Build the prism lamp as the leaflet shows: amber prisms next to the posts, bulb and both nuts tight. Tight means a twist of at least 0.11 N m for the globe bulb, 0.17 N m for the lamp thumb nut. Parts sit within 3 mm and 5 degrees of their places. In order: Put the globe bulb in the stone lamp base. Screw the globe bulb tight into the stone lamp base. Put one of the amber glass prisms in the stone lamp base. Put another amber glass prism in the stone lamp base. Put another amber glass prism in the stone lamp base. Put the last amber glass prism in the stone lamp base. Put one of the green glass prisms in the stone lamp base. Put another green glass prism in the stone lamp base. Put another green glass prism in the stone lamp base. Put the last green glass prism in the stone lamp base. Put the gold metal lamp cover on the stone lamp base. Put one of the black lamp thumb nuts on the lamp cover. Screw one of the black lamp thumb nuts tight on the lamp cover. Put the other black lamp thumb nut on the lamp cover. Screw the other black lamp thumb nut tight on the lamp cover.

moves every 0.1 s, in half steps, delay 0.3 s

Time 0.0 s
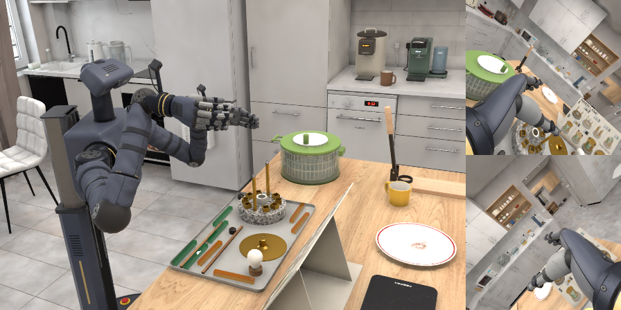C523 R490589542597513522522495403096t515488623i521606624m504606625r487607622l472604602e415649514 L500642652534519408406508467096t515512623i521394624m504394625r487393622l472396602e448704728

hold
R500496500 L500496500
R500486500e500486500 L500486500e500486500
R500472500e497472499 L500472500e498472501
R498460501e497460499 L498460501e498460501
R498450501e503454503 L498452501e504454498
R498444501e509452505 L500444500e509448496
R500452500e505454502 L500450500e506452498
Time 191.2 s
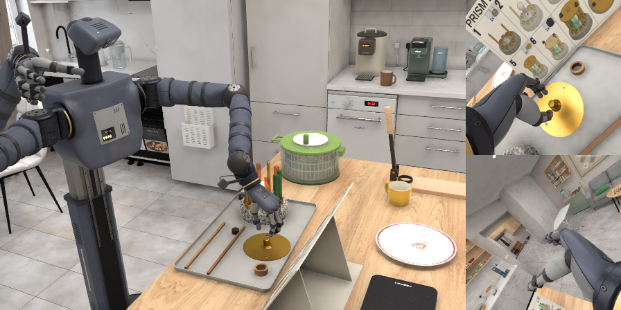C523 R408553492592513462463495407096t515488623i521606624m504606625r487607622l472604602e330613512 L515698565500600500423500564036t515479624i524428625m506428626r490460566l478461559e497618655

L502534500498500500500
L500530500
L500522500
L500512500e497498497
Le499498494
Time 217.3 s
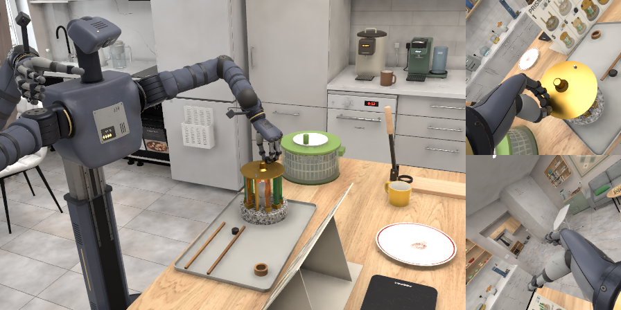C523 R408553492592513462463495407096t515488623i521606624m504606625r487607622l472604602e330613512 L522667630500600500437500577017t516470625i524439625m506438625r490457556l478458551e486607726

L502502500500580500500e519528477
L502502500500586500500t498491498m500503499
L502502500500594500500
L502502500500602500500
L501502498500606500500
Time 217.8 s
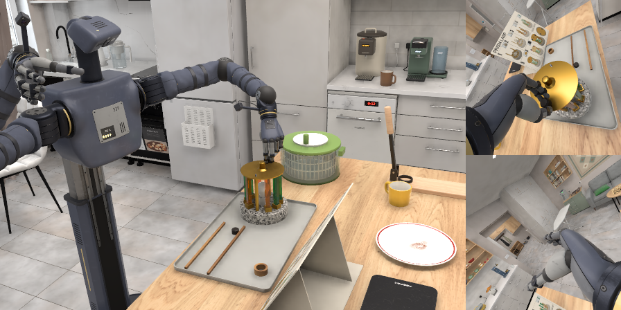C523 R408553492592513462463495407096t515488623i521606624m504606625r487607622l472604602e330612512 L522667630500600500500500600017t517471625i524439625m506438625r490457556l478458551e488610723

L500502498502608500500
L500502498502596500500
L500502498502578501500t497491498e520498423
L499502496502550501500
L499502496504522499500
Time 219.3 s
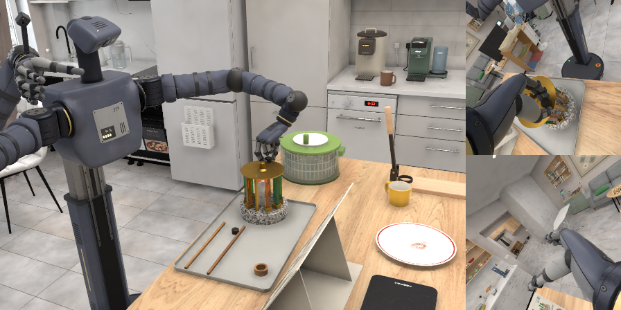C523 R408553491592513462463495407096t515488623i521606624m504606625r487607622l472604602e330612512 L522667630500600500594500535021t517473625i524437626m506437625r490457556l478458551e499613695

L499496502500398500500r500502507l501502506
L500498500498400500500l500501504
L500498500498404500500r500500504l500500503e461492568
L498498500500410500500t499499500r500500502l500500502
L498498499500418498500r500500502
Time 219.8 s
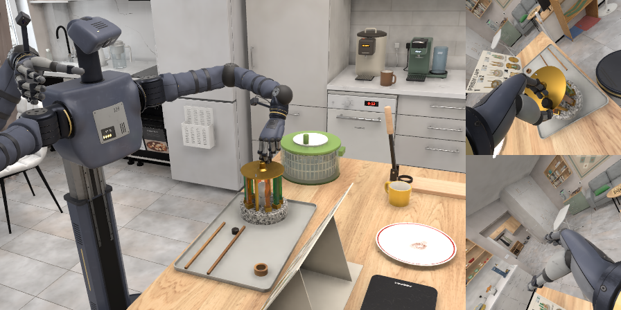C523 R408553492592513462463495407096t515488623i521606624m504606625r487607622l472604602e330613512 L522666630500600500538500592033t516478625i524429626m506429625r490460561l478460555e493612714

L498500500500422498500r500500502
L500500500498422500500l501500501
L500500498498422500500
L500500498500420500500
L502500500500412500500l500501501
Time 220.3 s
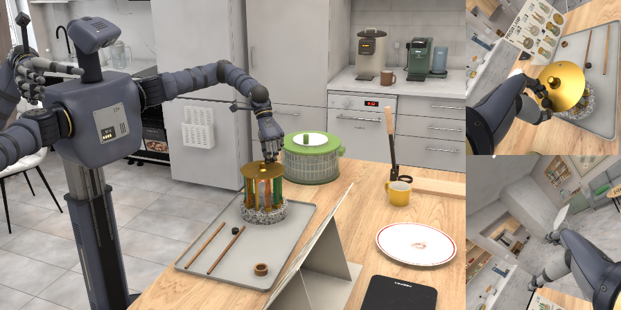C523 R408553492592513462463495407096t515488623i521606624m504606625r487607622l472604602e330613512 L522666631500600500462500592033t515477625i524429626m506429625r490460565l478460558e486611727

L502500500500404500500
L502500500500400500500
L500500498502396500500
L500500498502396501500e542484405
L500502500502396501500
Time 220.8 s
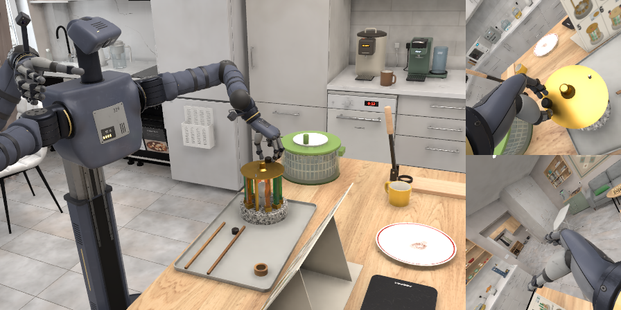C523 R408553492592513462463495407096t515488623i521606624m504606625r487607622l472604602e330613512 L522666630500600499407500537033t515477625i524429626m506429625r490460566l479461559e489611722

L500500500502396501500e529488402
L498502500502396501500e521478404
L500502500502396501500e511456406
L500502500502398501500e503444413
L500502500502412501500e498456428
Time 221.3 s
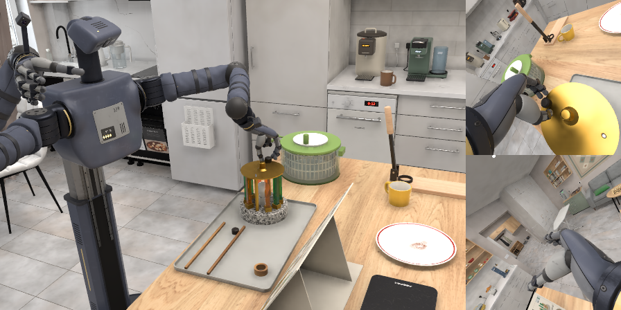C523 R408553491592513462463495407096t515488623i521606624m504606625r487607622l472604602e330613512 L522666630500600499416499446033t515477625i524429626m506429625r490460566l478461559e498608699

L498506500500432502500e498476451
L499506502500462502500
hold
L500500502500498500500
L500500500
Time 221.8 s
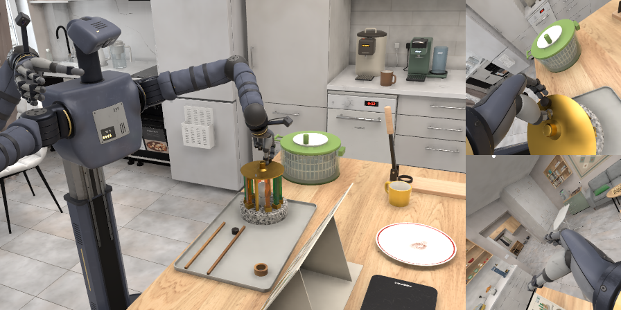C523 R408553491592513462463495407096t515488623i521606624m504606625r487607622l472604602e330613512 L522667630500600500478500403033t515477625i524429626m506429625r490460566l478461559e499598680

hold
Lt500495500i500505500m501503500
Lt500493500i500506500m501505500
Lt500493500i500506500
Lt500494500i500507500m500505500
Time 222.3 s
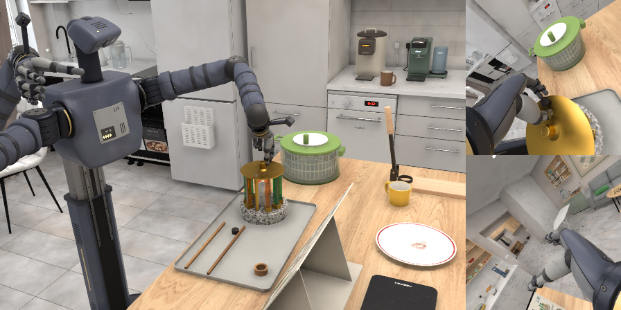C523 R408553491592513462463495407096t515488623i521606624m504606625r487607622l472604602e330613512 L522667630500600500480500402033t515477625i524429626m506429625r490460566l478461559e499598679

Lt500494500i500506500m500505500
Lt500499499i500502499m500505500
Lt500495498i499504498m500501499
Lt501491497i499505498m499503498r500500498l500500499
L500500500500504500500m499502499r500500497l501500497
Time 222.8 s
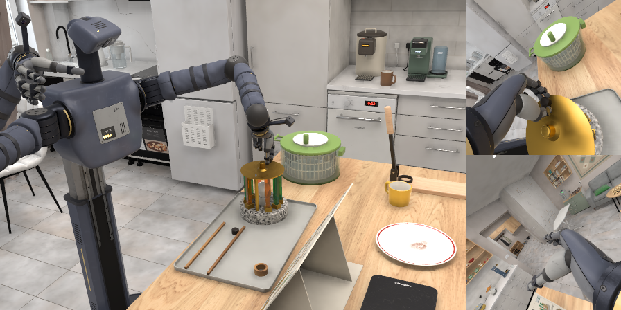C523 R408553492592513462463495407096t515488623i521606624m504606625r487607622l472604602e330613512 L522667630500600500480500402018t515470625i525437626m507436626r490460566l478461559e499598679

L500500498500522500500m500502499
L500498498500544500500r500500497
L500498500500572500500t500493498m500503499r500500497l500500498e495484536
L500498500500592500500
L500498500500600500500
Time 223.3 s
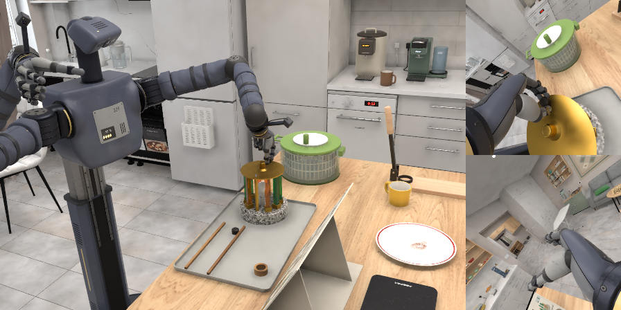C523 R408553491592513462463495407096t515488623i521606624m504606625r487607622l472604602e330613512 L522668630500600500469500405017t515468624i524437626m506435625r490460563l479461557e499598680

L500498500500602500500t500492498i499505499m500504499r500499498l501499498e486496584
L500498500498604500500t501491498i499506499r500499498
L500500500498604500500t501490498r500499497l501499498e476530603
L500498500500604498500t501492498i499504499m500503499l500499498
L500498500500602498500i499503499r499499499
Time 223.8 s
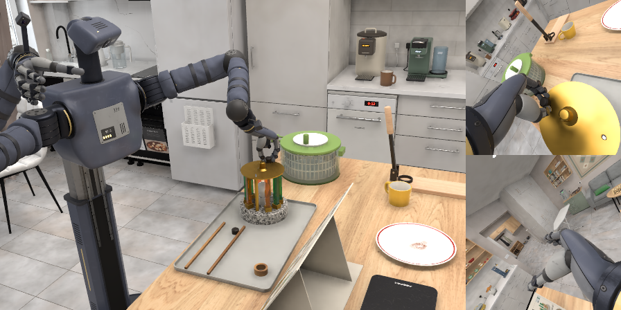C523 R408553492592513462463495407096t515488623i521606624m504606625r487607622l472604602e330613512 L522668630500600500408500461017t515469624i524438626m506436625r490459560l479460554e497596695

L500500498500598500500l500499500
L500500498500594500500t500491498i499504499
L500498498498586500500t500490498
L500498500498578500500t500489497m500504498r500499499l500500499e484508525
L501500498500574500500
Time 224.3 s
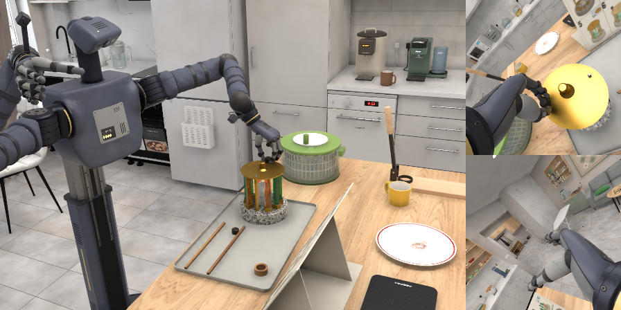C523 R408553492592513462463495407096t515488623i521606624m504606625r487607622l472604602e330613512 L522668630500600501414499551017t515469625i524438626m506436625r490458558l479459552e489604720

L501500498500572498500i499505498r500499498
L501498498498572499500e506516492
L501498498500576500500
L501498498500584500500e523522469
L501498498500590500500
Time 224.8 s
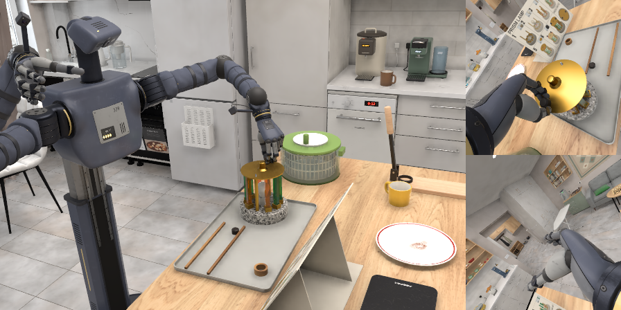C523 R408553492592513462463495407096t515488623i521606624m504606625r487607622l472604602e330613512 L522668630500600500467500595017t515470625i524439625m506437625r490457557l478459551e486606726

L500500498500596500500m501502499
L499500496500602500500
L499500496502606501500e539502408
L499498496502606501500t497490497
L499498496502592501500e525494411
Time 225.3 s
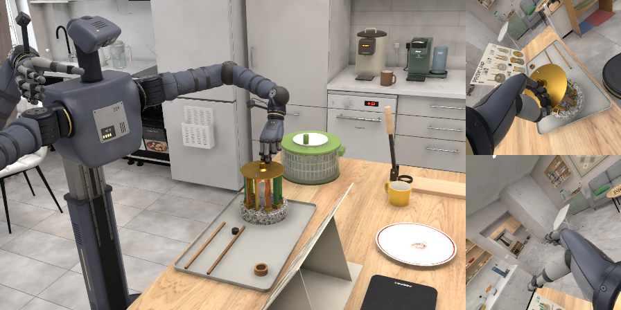C523 R408553492592513462463495407096t515488623i521606624m504606625r487607622l472604602e330612512 L522668631501600499545500589017t516469625i524438625m506437625r490457556l478459551e492611717

L497498497502572501500
L497498497502546500500
hold
hold
hold
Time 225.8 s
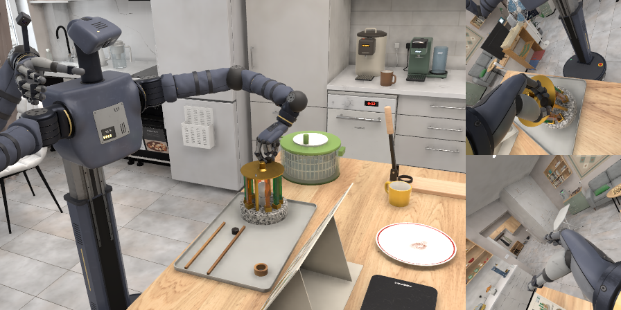C523 R408553492592513462463495407096t515488623i521606624m504606625r487607622l472604602e330613512 L523668631500600499595500530017t516469625i524438625m507436625r490457556l478459551e499611696

Lt497491498i499504499
L497498497502494501500t499496499i500502500m500501500
L497494497502474501500t500501500i500499500m500499500
L497492497502452500500t500502500i500498500m500498500
L498490499502428500500t500503500i500497500m500497500e482492567
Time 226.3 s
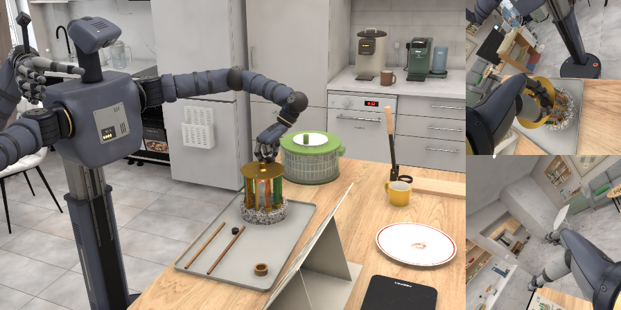C523 R408553492592513462463495407096t515488623i521606624m504606625r487607622l472604602e330613512 L523668631500600499596500527017t516469625i524438626m507436625r490457556l478459551e499611694

L498492500500408500500t500503500i500497500m500496500
L497496503500398500500t500506499i500494499m500494500r500502502l500501502
L497500505500396500500m500496500r500501504l500501503
L497502503500402502500t500503499r500503505
L498500500498408500500i500498500r500501506l501501505e466496560
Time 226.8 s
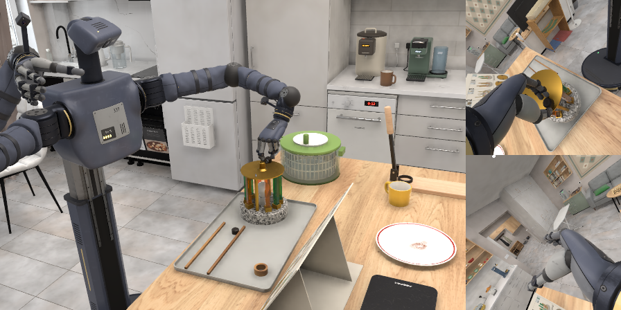C523 R408553491592513462463495407096t515488623i521606624m504606625r487607622l472604602e330613512 L523666630501600500564500577026t515474625i524434626m507432625r490457556l478459551e496610707

L498500499498414500500t500499500
L498500499500420500500m499500500r500499503l501501504
L498502500500422500500r500500502
L500500500500422500500r500500502l500500502
L500500500500424500500
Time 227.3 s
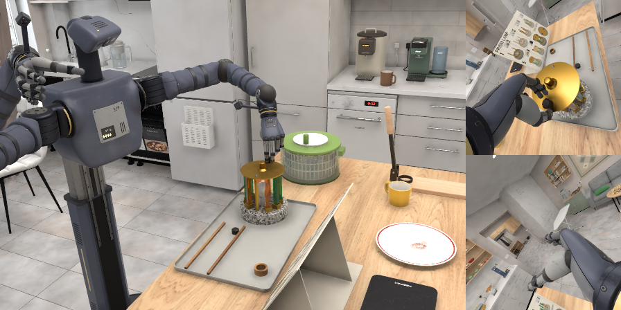C523 R408553492592513462463495407096t515488623i521606624m504606625r487607622l472604602e330612512 L522666630500600500483500599034t515478624i524429625m507429625r490460564l479461557e487610725

L500500500500420500500
L500500500500412500500
L501500498500404500500
L501500498500398500500
L502500500502396500500e541482411
